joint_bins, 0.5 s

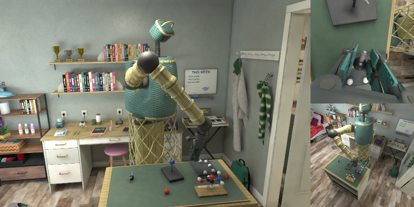R joints 112 14 37 107 119 51 9, 605 -50 122, -25 -11 -96, -81 57 15, 30. Torso joints 812. Camera 1572 -811 769, -86 44 -25, 46 89 -1

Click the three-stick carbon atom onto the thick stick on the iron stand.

136 144 122 123 163 151 156 0 128
